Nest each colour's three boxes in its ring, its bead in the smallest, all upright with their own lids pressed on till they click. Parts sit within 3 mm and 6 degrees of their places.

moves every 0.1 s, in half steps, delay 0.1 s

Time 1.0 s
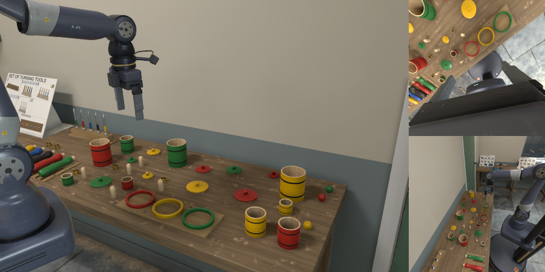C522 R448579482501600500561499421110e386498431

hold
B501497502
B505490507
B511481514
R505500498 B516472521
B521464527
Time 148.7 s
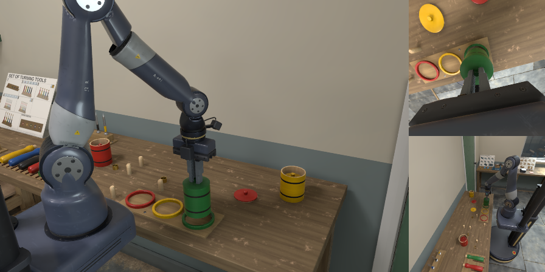C522 R494624462500600500586500449011e444501440

hold
R501500503
hold
hold
hold
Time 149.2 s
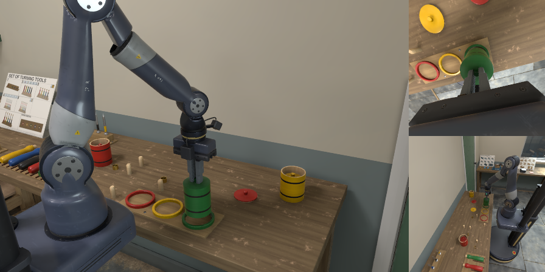C522 R494624462500600500586500449011e445501440

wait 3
R498508499
R498520499
R498526499
R500526500
R500520500
R500514500
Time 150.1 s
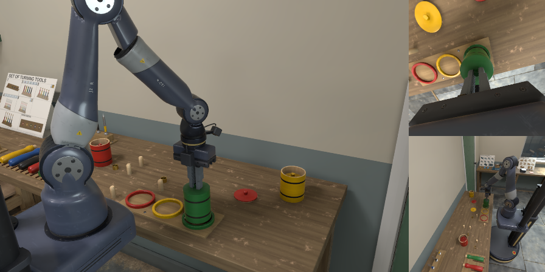C522 R494630462500600500586500449011e450503442

R500506500
hold
hold
R498500499500500500510
R498500499500500500507
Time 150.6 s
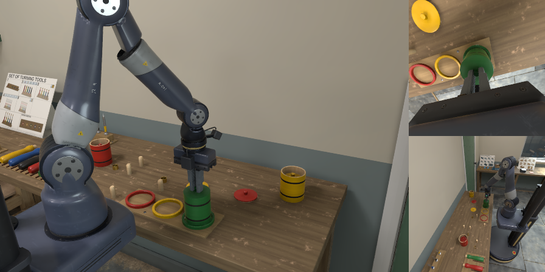C522 R494632462500600500586500449011e451504443

hold
hold
hold
hold
R501482498
R502464501
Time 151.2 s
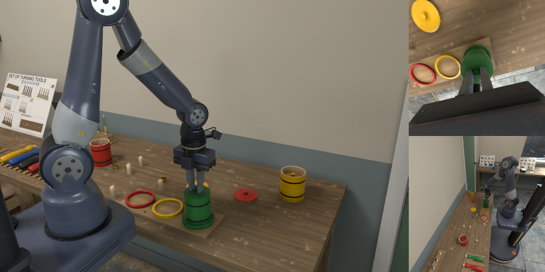C522 R493632462500600500586500449018e450504443

R508450507
R518450515500498500506
R535472526
R549500540
R564522552
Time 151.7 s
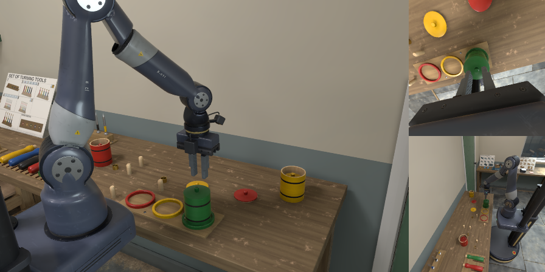C522 R498621465501600500587500450024e445502441

R572532559
R575538561
R574536560
R572536559
R569534556
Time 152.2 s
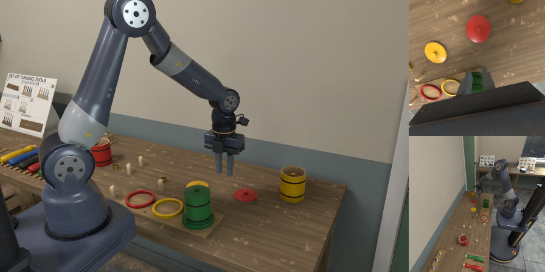C522 R517629481500600500587500450024e464512453

R559534548
R547532539
R532534527
R520534516
R509528505
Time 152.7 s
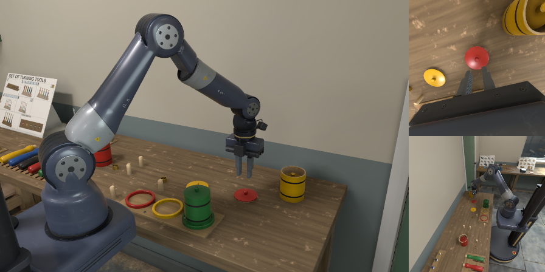C522 R531639493500600500587500450024e477525462

R500518500
R498508499
hold
hold
hold
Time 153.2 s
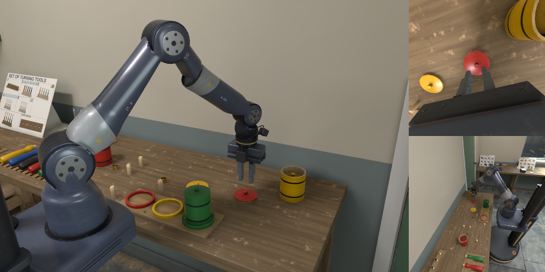C522 R533644494500600500587500450024e479528463

hold
hold
R499498497
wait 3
R499508497
R499518497
R499532497
R499538497
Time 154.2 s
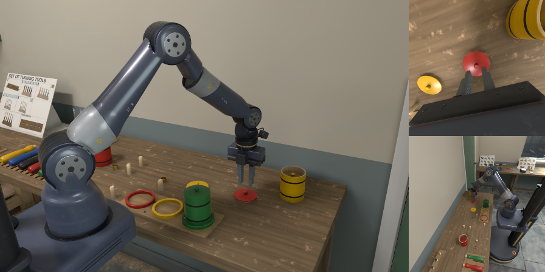C522 R533648494500600500587500450024e481530464

R499538497
R498532499500502500500
R498524499
R500514500500500500500
R500506500
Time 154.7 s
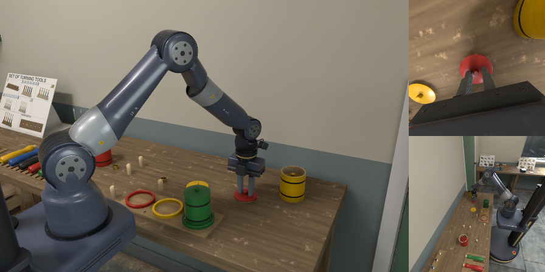C522 R533656494500600500586500449024e484534466

hold
hold
R499498497500500500475
hold
hold
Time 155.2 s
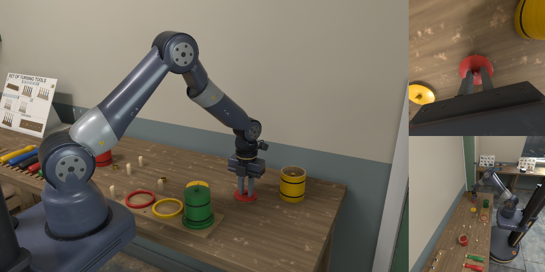C522 R533656494500600500586500450015e484535466

hold
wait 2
R498480499
R497458501
R492434503
R482424508
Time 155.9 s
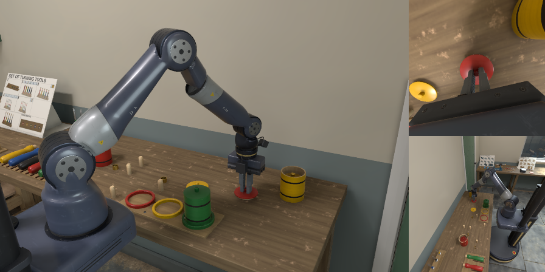C522 R533652494500600500586500450011e482532465

R456436520
R432456534
R415472543
R405480548
R403484549
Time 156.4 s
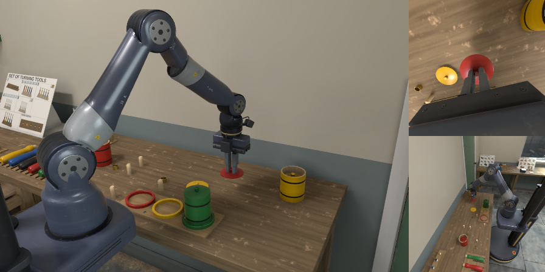C522 R519637501500600500586500450011e470521465

R403484549
R403482549
R402482551
R402484551
R403484549
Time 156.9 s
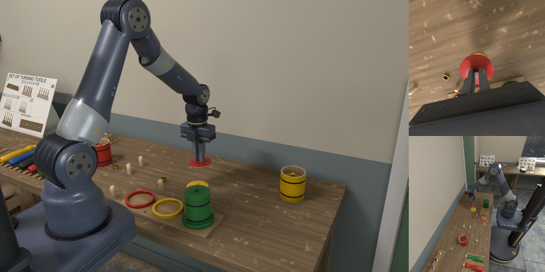C522 R492633515500600500586499450011e454514470

R403482549
R401484548
R402484551
R402482551
R403484549
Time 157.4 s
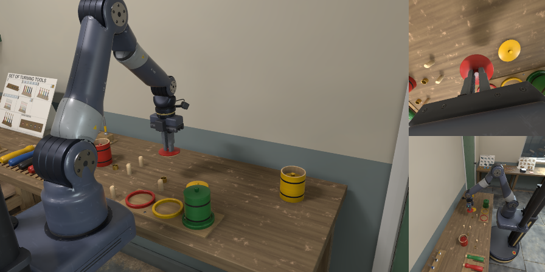C522 R465629529500600500586499449011e440512474

R403484549
R404484549
R404484549
R403484549
R405484548
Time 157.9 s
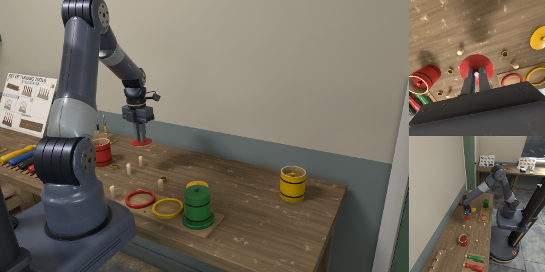C522 R438625543500600500586500449011e428513479

R405484548
R404484549
R405484548
R408484546
R418488542
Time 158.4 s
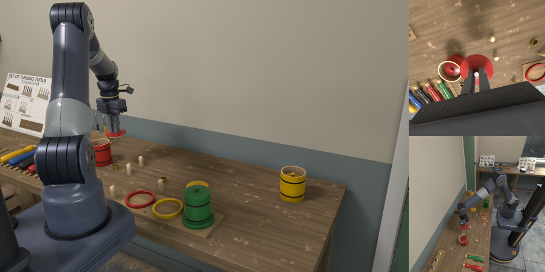C522 R411620557500600500586500449011e416517486

R432494534
R450508524
R466520517
R482524508
R496518500
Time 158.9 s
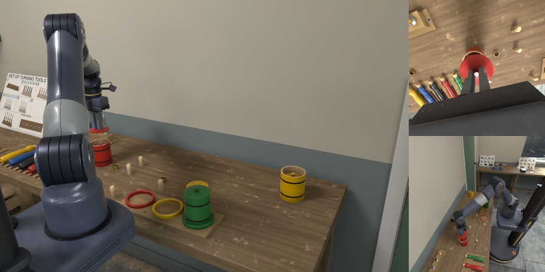C522 R393622566500600500586500449011e408525493

R501510496
hold
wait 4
R503498499
hold
hold
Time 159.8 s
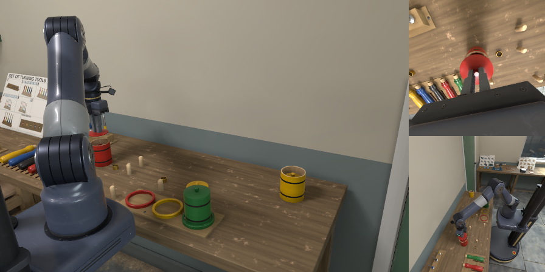C522 R393624566500600500586500449011e408525493

R501498496
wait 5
R501506498
R499514497
R499524497
R499530497
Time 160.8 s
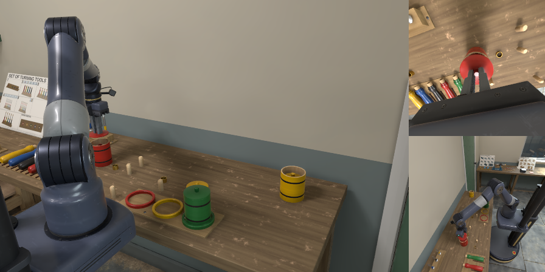C522 R393626566500600500586500449011e408526494

R501528498
R501520498
R501514496
R501510496
R501510498
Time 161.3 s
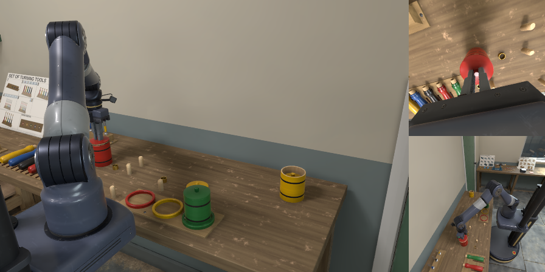C522 R393633566500600500586500449011e407528496

R501510498
R501510498
R501514498
hold
R503514499
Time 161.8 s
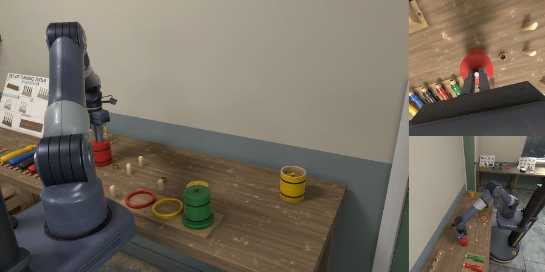C522 R393634566500600501586500449011e407529497

hold
hold
R501496496
R501476496
R503440499
R504416495
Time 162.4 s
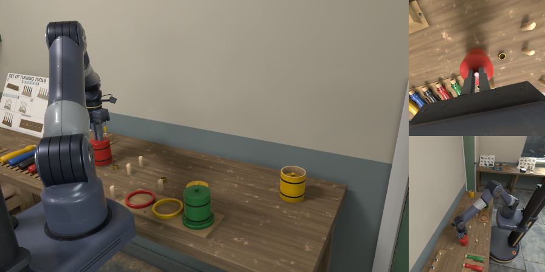C522 R393631566500600500586500449011e407528496

R515424478
R526444461
R542466441
R552484424
R558494415
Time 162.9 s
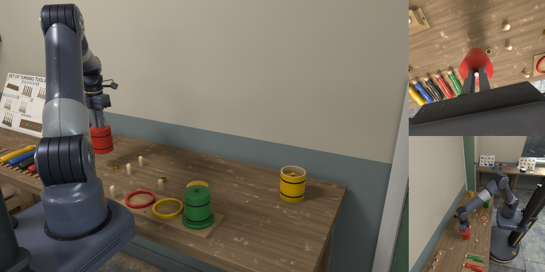C522 R401616553500600501586501449011e413514482

R558496415
R558496415
R559494413
R561494412
R561496412
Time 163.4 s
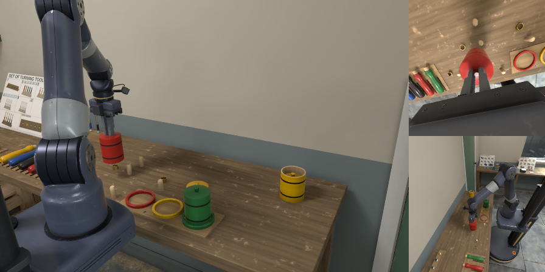C522 R416616533499600501586501450011e418506468

R560496414
R558496415
R558496415
R558496415
R557496417
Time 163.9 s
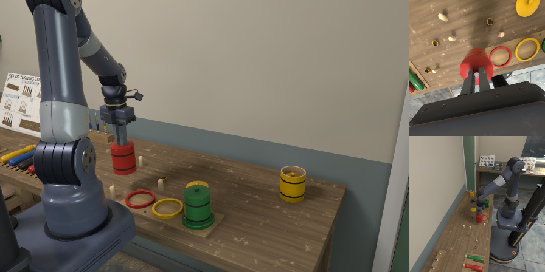C522 R432615509499600501586501450011e423500450

R555498422
R548508435
R538520446
R523530466
R513534483
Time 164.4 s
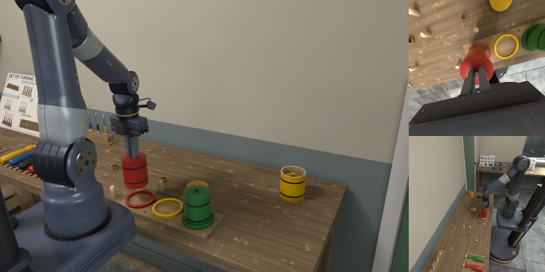C522 R444618491500600500586501450011e424498438

R507530494
R501520498
R500508500
R500502500
hold
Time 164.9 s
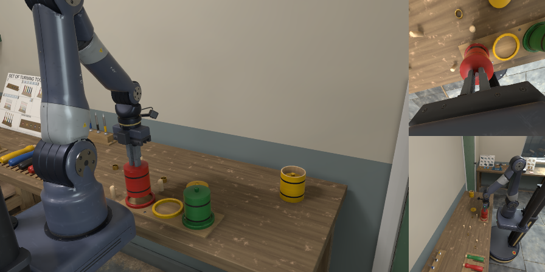C522 R445624490500600500586500450011e426499443

hold
hold
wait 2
R500500500
hold
hold
